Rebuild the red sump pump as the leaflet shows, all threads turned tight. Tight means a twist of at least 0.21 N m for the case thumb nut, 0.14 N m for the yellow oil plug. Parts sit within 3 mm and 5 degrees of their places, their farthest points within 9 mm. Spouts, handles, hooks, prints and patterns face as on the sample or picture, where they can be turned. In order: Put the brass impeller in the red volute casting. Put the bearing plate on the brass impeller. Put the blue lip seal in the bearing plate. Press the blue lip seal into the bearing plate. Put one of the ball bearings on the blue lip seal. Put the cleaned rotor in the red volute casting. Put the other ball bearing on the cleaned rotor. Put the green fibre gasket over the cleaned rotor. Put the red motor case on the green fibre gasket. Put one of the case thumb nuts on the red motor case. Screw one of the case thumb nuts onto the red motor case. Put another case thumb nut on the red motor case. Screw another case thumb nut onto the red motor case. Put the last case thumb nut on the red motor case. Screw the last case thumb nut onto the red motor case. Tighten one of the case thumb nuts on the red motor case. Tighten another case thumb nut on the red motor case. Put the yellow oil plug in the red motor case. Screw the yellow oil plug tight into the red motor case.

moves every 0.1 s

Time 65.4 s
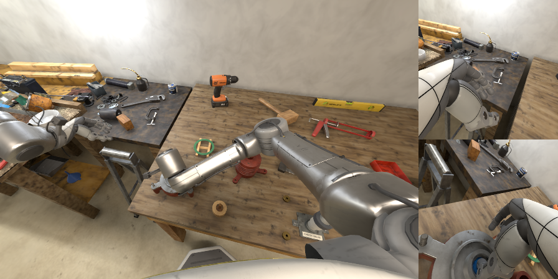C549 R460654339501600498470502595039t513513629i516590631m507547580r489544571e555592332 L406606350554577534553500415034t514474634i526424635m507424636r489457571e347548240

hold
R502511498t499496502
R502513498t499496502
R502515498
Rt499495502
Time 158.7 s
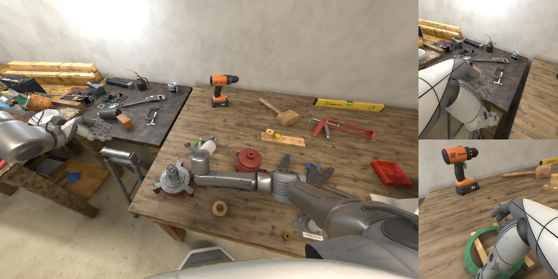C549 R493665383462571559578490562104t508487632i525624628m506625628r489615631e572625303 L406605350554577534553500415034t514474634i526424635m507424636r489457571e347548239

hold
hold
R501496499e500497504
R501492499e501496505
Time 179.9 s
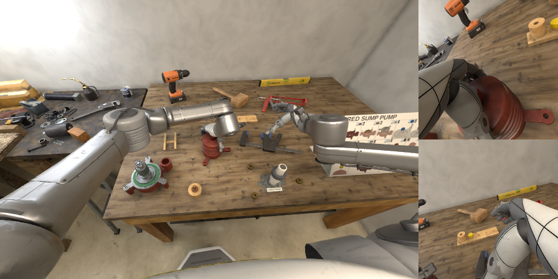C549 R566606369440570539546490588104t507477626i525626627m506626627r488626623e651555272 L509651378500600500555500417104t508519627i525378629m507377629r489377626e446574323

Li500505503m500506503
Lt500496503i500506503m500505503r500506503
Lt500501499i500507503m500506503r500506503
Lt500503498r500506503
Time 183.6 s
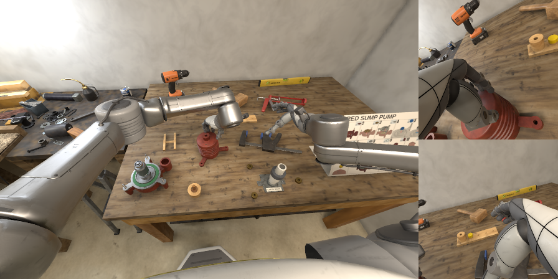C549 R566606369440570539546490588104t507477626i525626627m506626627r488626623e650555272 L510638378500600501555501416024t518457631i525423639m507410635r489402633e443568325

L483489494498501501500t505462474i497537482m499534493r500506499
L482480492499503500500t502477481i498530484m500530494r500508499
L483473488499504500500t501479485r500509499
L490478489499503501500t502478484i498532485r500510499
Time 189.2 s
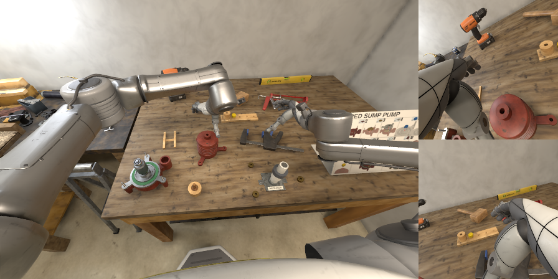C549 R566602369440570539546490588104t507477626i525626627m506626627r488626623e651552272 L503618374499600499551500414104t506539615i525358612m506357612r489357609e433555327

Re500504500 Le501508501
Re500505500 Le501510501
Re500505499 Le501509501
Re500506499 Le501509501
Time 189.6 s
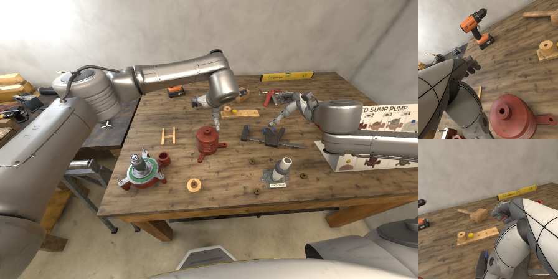C549 R566593369440570539546490588104t507477626i525626627m506626627r488626623e651544271 L503608374499600499551500414104t506539615i525358612m506357612r489357609e433549327

Re499506499 Le501510500
Re499506499 Le502509500
Re499507498 L499499499e502509500
Re499507499 Le502509500
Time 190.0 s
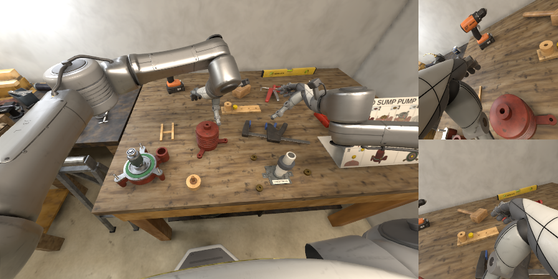C549 R566585369440570539546490588104t507477626i525626627m506626627r488626623e651538270 L503601374499600499551500414104t506539615i525358612m506357612r489357609e433545327

Re499507499 Le502508500
R499499498e499507499 L499499499e502507500
R499500498e499507500 Le502506500
Re499505501 L499500498e502504500
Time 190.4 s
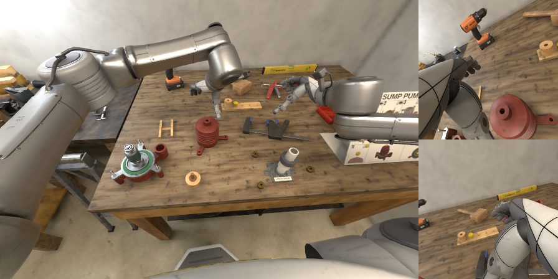C549 R566579369440570539546490588104t507477626i525626627m506626627r488626623e650533268 L503594374499600499551500414104t506539615i525358612m506357612r489357609e433541327

Le502502500
hold
L499499499
hold
hold
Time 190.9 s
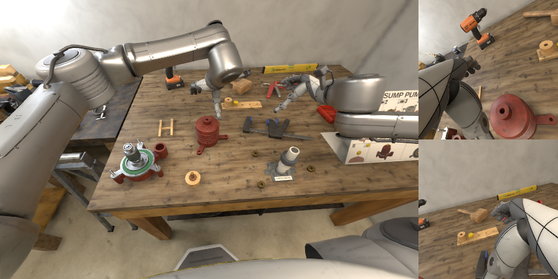C549 R566578369440570539546490588104t507477626i525626627m506626627r488626623e650533268 L503593374499600499551500414104t506539615i525358612m506357612r489357609e433540327

R489500502500495500500t500503501i500497502m500497502r500498502 L495505496503498495500t500499500i500503503m500503503r500503503
R478499505499490499500t500501500i500499500m500499500r500495504 L491511493507496491500t500495503i500507507m500507507r500506506
R468499508498486499500t500516505i500491503m500495501 L489516492509494488500t501492506i500510509m500510509r500509509
R461499510498483499500t500501500i500499501m500499501r500499500 L488518491510493487500t501491509i500511510m500511510r500510509
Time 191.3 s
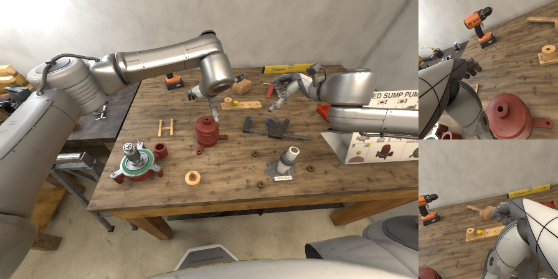C549 R560578371437571532537491593104t507479627i525624628m506624628r488623626e649538275 L501597373508600506554501416104t506537616i525362616m506361617r489361613e425545326

R460499510499481498500t500501500i500499501r500499500 L488518490510494487500t501488509i500511509m500511509r500511509
R460498510499481498500t499518503i500492503m500495502 L489518489510494487500t501489506i500511508m500511508r500511509e474527492
R460498510499481498500t500499500i500500501m500499501 L490518489510493487500t501490504i500506504m500506504r500505504
R460499510499482498500t499506502i500497501m500498501 L489518489511493487500i500505503m500505503r500505503
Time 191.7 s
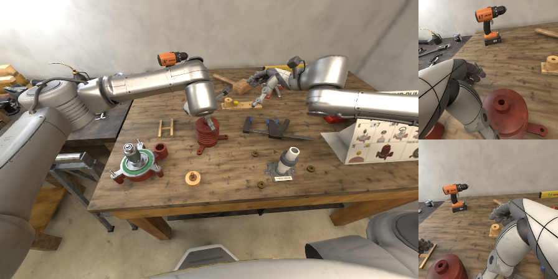C549 R541578375433573508505493600104t509493631i525616631m506620630r488622626e643543290 L497606369528593525564501423104t507522627i524376628m506376629r489375625e414556323

R461502509499482498500t498488497i500505499m500502500 L489518490511494488500t498493504i500507502m500503500r500503502
R464507509499482498500e477497534 L489517490510494488500t499511495i500501501m500501501r500502501
R471517508499482498500 L492514491508495490500t499508496i500500501m500501501r500502501
R477527506500481498500t500498499 L494511493507496493500t500503497r500501500
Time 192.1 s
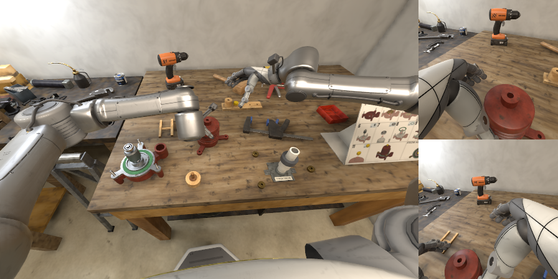C549 R526583379435575488477496597104t508482629i525621630m506621630r488621626e634543304 L494613366541582541571500429104t507526626i524379630m506378630r489378626e406566318

R481534505500482498500 L497505496504498496500t500498500
R483536505500482497500 L499501498t501496501
R482536505500482497500 Lt500493502i500504501m500502500
R481536505500482497500 Lt500471507i500517504m500509501
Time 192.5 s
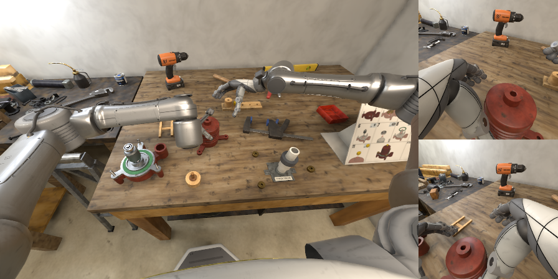C549 R518599381444577470450498587104t508482628i525621630m506621630r488621626e624548315 L493615366543579544572500430104t508521627i524379630m506379630r489378626e405569317

R481534504500482497500 Lt500501500i501500500m500500501
R482530503501484498500 Lt499501500i500497499m500498500
R487523501501488498500 Lt498512496i500490497
R491515500501492498500 Lm500498499
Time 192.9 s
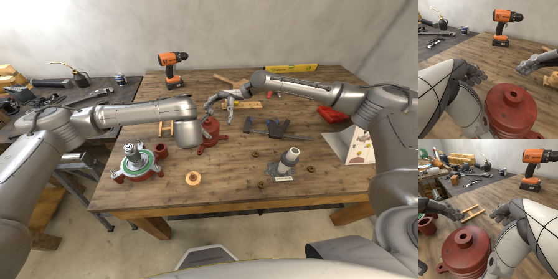C549 R512611383454578458432499573104t508482628i525621630m506621630r488621626e613560323 L493615365543579544572500430104t508516629i525382631m506380631r489378626e405568317

R495507499500496499500
hold
R500499499
R500499499501500500500
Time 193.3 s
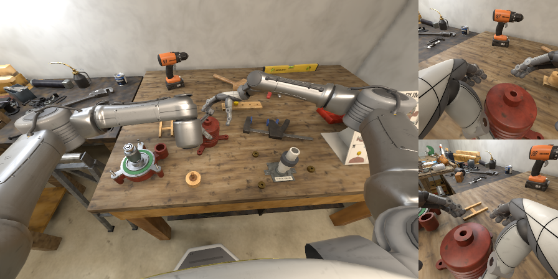C549 R510614383457579455428500570104t508482628i525621630m506621630r488621626e610562325 L493615365543579544572500430104t508518628i525379630m506379630r489378626e405568317

hold
R499500498 L500500499
R496507496 L501505501
R493514493 L503511503
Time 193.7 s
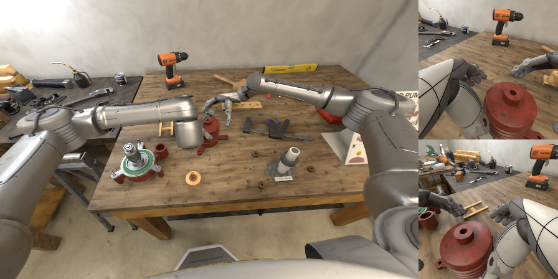C549 R510616383457579456428500570104t508482628i525621630m506621630r488621626e610563325 L493616366543579544572500430104t508518628i525379630m506379630r489378626e405569317

R491518491e494509502 L505514505
R492519491e494508502 L506515506
R494516492 L505514505
R495511494 L504512504
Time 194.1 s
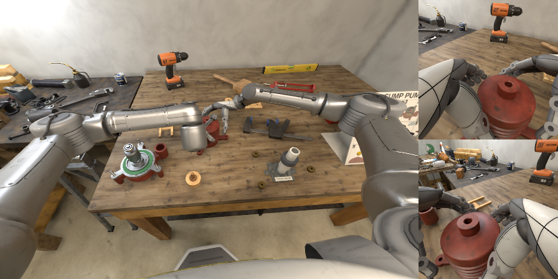C549 R507625379457579456428500570104t508482628i525621630m506621630r488621626e609566325 L496623369543579544572500430104t508518628i525379630m506379630r489378626e408573317

R497505496 L503510502
L502507501
L501503500
hold
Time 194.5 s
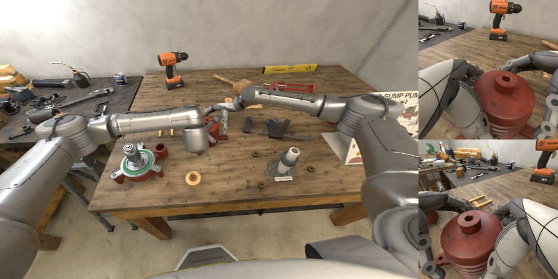C549 R506626379457579456428500570104t508482628i525621630m506621630r488621626e609567325 L497626370543579544572500430104t508518628i525379630m506379630r489378626e410575317

hold
Rt500502501i500497502m500499501r500500501 Lt500499501i500501501m500501501r500501501
Rt501505503i500493504m500495503r500496503 Lt500496503i500505503m500504503r500504503
hold
Ri500492504m500495503r500494503 Lt500495503i500506504m500505503r500505503
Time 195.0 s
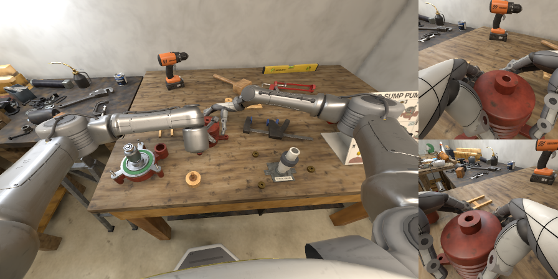C549 R506626379457579456428500570104t508485631i525616633m506618633r488619629e609567325 L497626370543579544572500430104t508516630i525383632m506382633r489381629e410575317

Rt500504502i500493502m500495503r500495503 Lt501495503i500505503m500506503r500505503
Rm500495502r500495502 Li500505502r500505502
Rt500503502i501500500m500495501r500495501 Lt501495502i500505501m500505501r500506501
Rt500504501m500495500r500495500 Lt501494501i500501500m500505500r500506500
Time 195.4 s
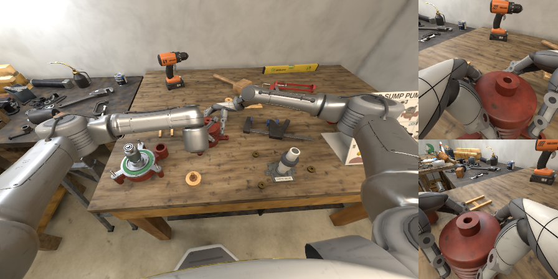C549 R506626379457579456428500570104t509489633i525609636m506611635r488612631e609567324 L497626370543579544572500430104t509510633i524391636m506389635r489389631e410575317

Rt501504501i501503499m500495500r500494500 Lm500505500r500505500
Rt501505501m500494500r500494500 Lm500505500r500506500
Rm500494500r500494500 Lt500500501i501497499m501505500r500506500
Rt499490497m500495501r500494500 Lm501505500r499506500
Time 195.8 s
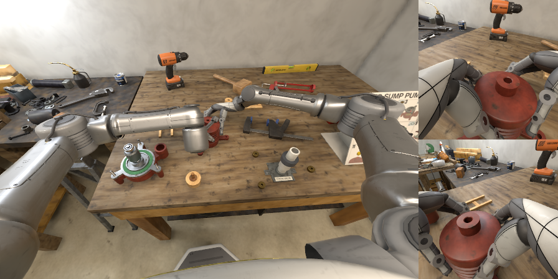C549 R506626379457579456428500570099t509492633i525610635m506605635r488605631e609567325 L497626370543579544572500430098t509507633i524390636m506394635r489395631e410575317

Rt497477490m500495500r500494500 Lm500505500r499506500
Rm500495500r500494500 Lm500505500r500506500
Rm500495500r500494500 Lm500505500r500506500
Rm500495500r500494500 Lm500505500r500506500
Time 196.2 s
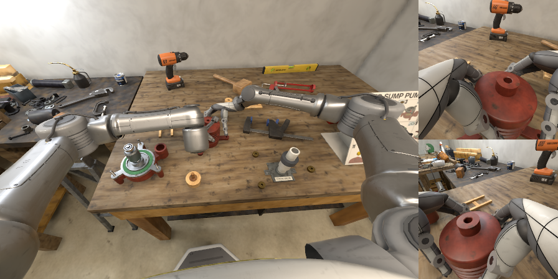C549 R506626379457579456428500570104t506470624i525610636m506599635r489597631e609567325 L497626370543579544572500430096t509507634i525390636m507400635r489403631e410575317

Rt499508504i500496501m500497500r500503500 Lt500499500m500501500r500497500
Rt499534512i499481504m500489499 Lt501472503i499512503m500507500
Rt499559512i498466503m500482498 Lt503444498i499528504m500515499
Rt500565505i498462501m500480497 L499499499t506425486i498540502m500522497r500498500
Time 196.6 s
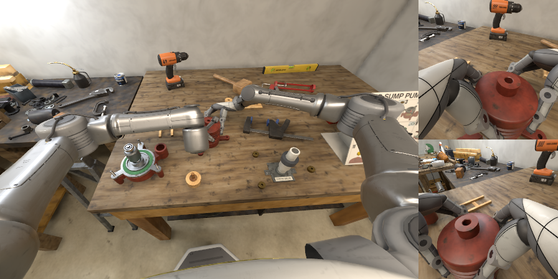C549 R506625379457579456428500570089t509492633i524601638m506593635r488600631e609567325 L498626369543579544572500430089t510504634i524395637m507402635r489400631e410575317

Rt500555499i499464499m500483497 Lt506426486i499536501
Rt503564489i499458492m500476494r500496500 Lt506428483i498535500m500521496
Rt503562489m500476495r500493500 Lt506429483i498535500r500501500
Rt503562489r500490500 Lt505429483
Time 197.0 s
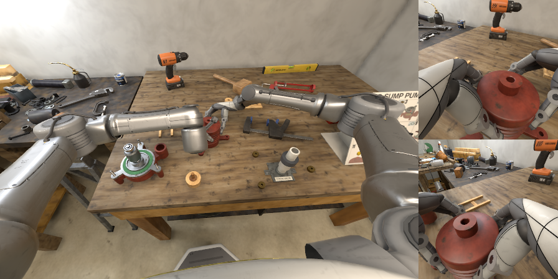C549 R507626380457579457429500570082t510496634i523597637m506591635r489596631e609567325 L497626369544579543571499430083t510501635i524398638m506405635r489400631e409575317

Rt502561489m500475494 Lt505430483
Rt502560489 Lt505430483
Rt502560490 Lt505430483m500520497
Rt502559490 Lt505430483
Rt501559490 Lt505430483
R496499493t501559490 L501499503t505430483
R495499493t501559490 Lt504430483
R495499492t501559490 L502499504t504430483
Rt503560489i499461494m501476494 Lt504430483
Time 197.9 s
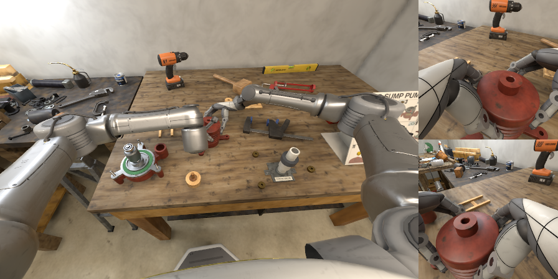C549 R507626380457580457429500570082t510497634i523599636m505592635r489590631e609567324 L497626369543579543571499430083t510500635i524397638m506404635r489400631e409575317

R494499492t503560489 L502499504t506430483i498536500m500519497
R494499491t503560489 Lt506430483
Rt503560489 L503499505t506430483
R493499491t503560489 Lt506430483
Rt503560489 Lt506430483
Rt503560489 Lt506430483
Rt503560489 Lt506430483
Rt503560489 Lt506430483
Rt503560489 Lt506430483
Rt503560489 Lt506430483
Rt503560489 Lt506430483
Rt503560489 Lt506430483
Rt503560489 Lt506430483
Rt503560489 Lt506430483
Rt503560489 Lt506430483
R493496490t503560489 L502496504t506430483
R493493490t503560489 L502492504t506430483
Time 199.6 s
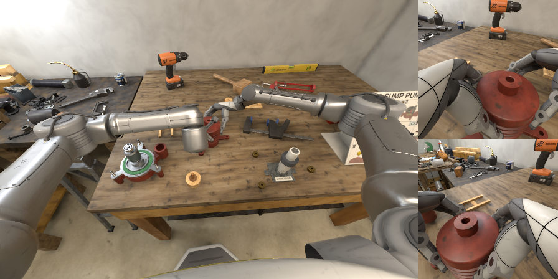C549 R507625379458580457428500570082t510498634i523599636m505592635r489590631e609566324 L497626368543580543571499429083t510501635i523398638m505405635r489400631e409574316

R493487491t503560489 L503487505t506429483
R493482491t503560489 L503482504t506429483
R493482490t503560489 L502481504t506429483
R493485490t503560489 L502483504t506430483
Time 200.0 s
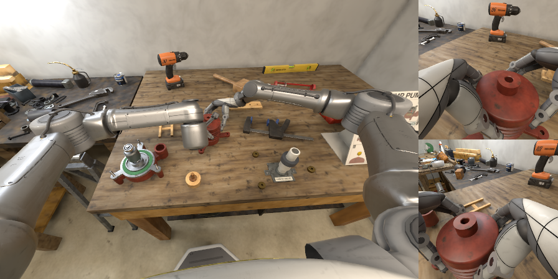C550 R507621379458580457428500570082t510497634i523599636m505592635r489590631e610564324 L497622368543580543571500429083t510501635i523398637m505405635r489400631e409572317

R493490491t503560489 Lt506429483
Rt503560489 L502493505t506429483
Rt503560489 Lt506429483
Rt503560489 Lt506429483
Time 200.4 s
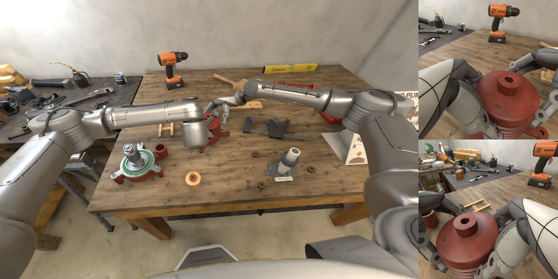C550 R507619379458580457428500570082t510497634i523599636m505592635r489590631e610563324 L497620368543580543571500429083t510501635i523398637m505405635r489400631e409571317

R492494490t503560489 L502493504t506429483
R489487488499501501500t503560489 L498486502502499500500t506429483
R486479486499502501500t503560489 L494478501502500500500t506429483e493491500
R483471484499502501500t503560489 L491470499501501499500t506429483e488489498
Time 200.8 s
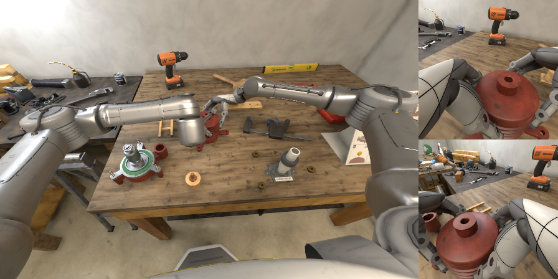C550 R505616378457580458429499571082t510497634i523599636m505592635r489590631e611560324 L495616367543580542570500429083t510501635i523398637m505405635r489400631e407568317

R480467483499503501500t503560489e498480504 L489465498501502499500t506429483e487482498
R479464482499504501500t503560489e497478504 L487463497502502500500t506429483e484479497
R478465481499504502500t503560489e496479504 L487464496502503499500t506429483
R477467481499504502500t503560489e495482504 L486465495502503499500t506429483
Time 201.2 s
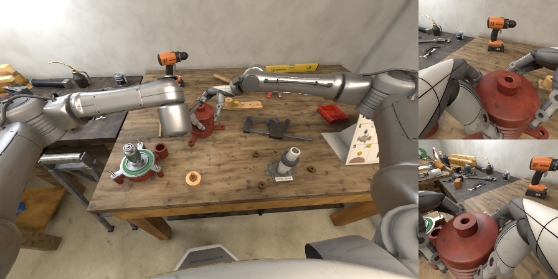C549 R499601374454579461434499575082t510497634i523599636m505592635r489590631e612550324 L488601364545580540565500424083t510500635i523397637m505405635r489400631e398560315

R475468480499504501500t503560489e493485505 L484467494501503500500t506429483
R473470478499505501500t503560489e490484506 L482469493501504500500t506429483
R471472477499505502500t503560489 L479471492502504499500t506430483
R469474476499505502500t503560489 L477473491502504499500t506430483
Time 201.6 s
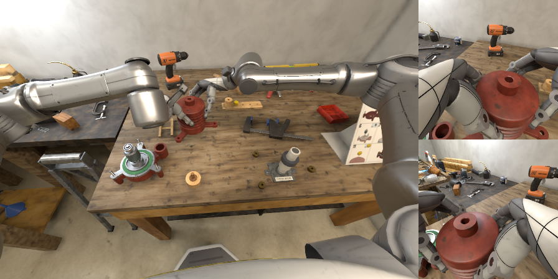C549 R491591369451579464439499579082t510497634i523599636m505592635r489590631e610543326 L480592360547580536560501420083t510501635i523398637m505405635r489400631e386552308

R467476476499506501500t503560489 L477475490501505499500t506429483
R467479475499506502500t503560489 L476478489501505499500t506429483
R466479474499506502500t503560489 L476479489502505499500t506430483
R466481474499506502500t503560489 L476481488502505499500t506430483
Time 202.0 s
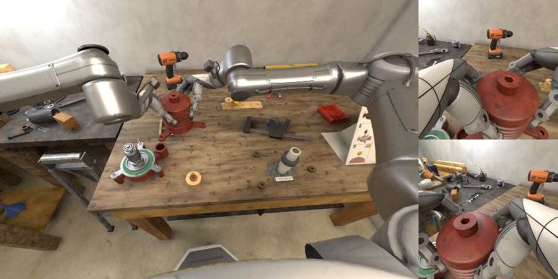C549 R480584363448579468447499585082t510497634i523598636m505592635r489590631e605544329 L468584354550580532553501415083t510501635i523397637m505405635r489400631e372545296

R465483473499506502500t503560489 L475483487501505499500t506429483
R464487473499506502500t503560489 L474487487501505499500t506430483
R463489473500505502500t503560489 L474489487502505499500t506430483
R463492473500505502500t503560489 L474491486501504499500t506430483
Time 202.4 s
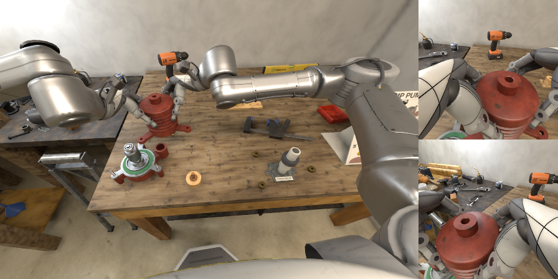C549 R467580356446579473454499589082t510497634i523598636m505592635r489590631e596548334 L455580348553580527545501411083t510501635i522397637m505405635r489400631e359540278

R463493473499505502500t503560489 L475493485501504499500t506429483
R464495473499505502500t503560489e462510511 L476496485501505499500t506430483
R464497473500505502500t503560489e459508510 L476497485501504498500t506430483
R464498473500505502500t503560489 L476497485501504498500t506430483
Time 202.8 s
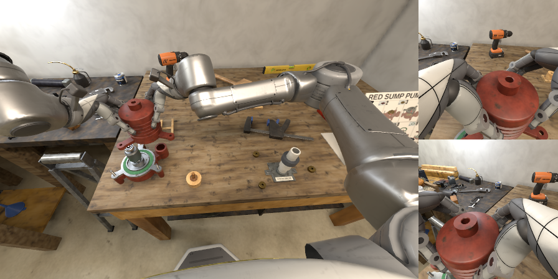C549 R454580348444580477461499592082t510497634i523598636m505592635r489590631e582551338 L441581341555580523538500408083t510500635i522397637m505405635r489400631e351534256

R465498473499505502500t503560489 L477498485501505499500t506430483
R466497474499505502500t503560489 L478498486501504499500t506430483
R468497476500505502500t503560489 L481498487501504499500t506430483
R474497479500504502500t503560489 L487497489501503499500t506429483
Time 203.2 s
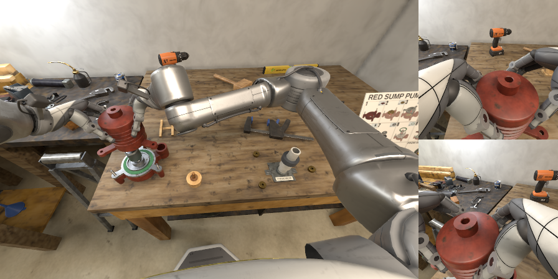C549 R441582340442580482469499595082t510497634i523598636m505592635r489590631e567555341 L427582334557580518530501405083t510501635i522397637m505405635r489400631e350527238

R480496484t503560489 L494496493t506430483
R488495489499501502500t503560489e482500500 L502495497501500499500t506429483
R493495492t503560489e488499500 L507495500t506429483
Rt503560489e491500500 Lt506430483
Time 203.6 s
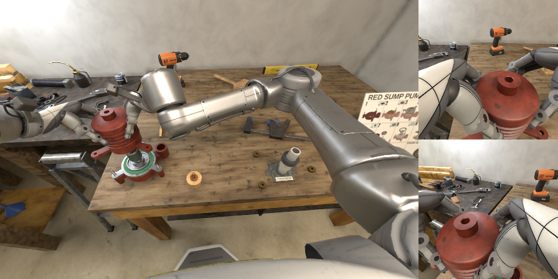C549 R438582338442580483470499596082t510497634i523598636m505592635r489590631e562555341 L424582333557580518529501404083t510500635i522397637m505405635r489400631e350525233

Rt503560489 Lt506429483
R494496492t503560489 L508496500t506430483
R496499490t503560489 L510499498t506429483
R498504489t503560489 L512503496t506429483
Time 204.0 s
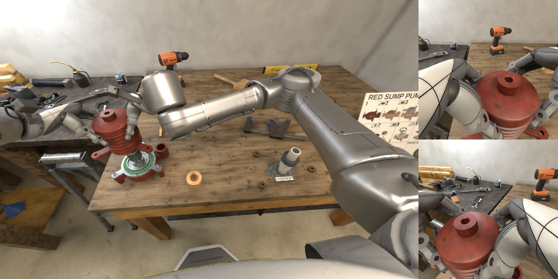C549 R438582338442579483470499596082t510497634i523598636m505592635r489590631e562556341 L425583333557580518529501404083t510501635i522397637m505405635r489400631e350525233

R498509490t503560489 L512509497t506429483
R496513492t503560489 L511513500t506430483
R494514493t503560489 L509514501t506430483
R494515493t503560489e494514498 L508515501t506429483
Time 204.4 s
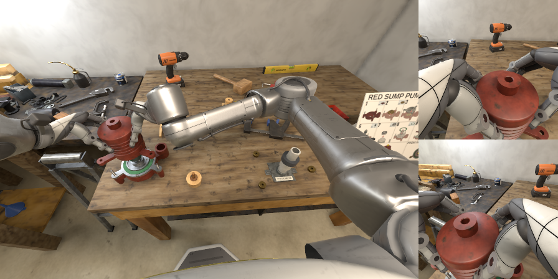C549 R439590337442579483470499595082t510497634i523598636m505592635r489590631e563562340 L425591332557580518529501404083t510501635i522397637m505405635r489400631e349528234

R494515493t503560489e494513498 L509515500t506429483
R495514493t503560489 L509514500t506429483
R495511493t503560489 L509511501t506430483
R495509493t503560489 L509509501t506430483
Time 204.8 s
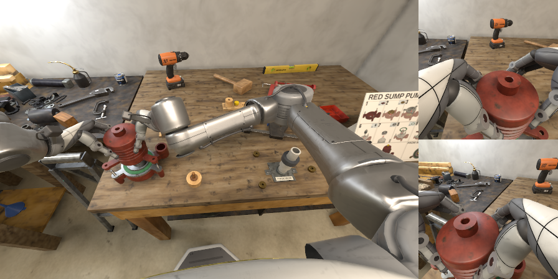C549 R439597337442579483470499595082t510497634i523598636m505592635r489590631e563567339 L425598332557580518529501404083t510500635i522397637m505405635r489400631e349531237

R494507493t503560489 L509506500t506430483e499507510
R494504493t503560489 L509504500t506429483
Rt503560489 Lt506430483
R495496493500500502500t503560489 L509496501t506430483
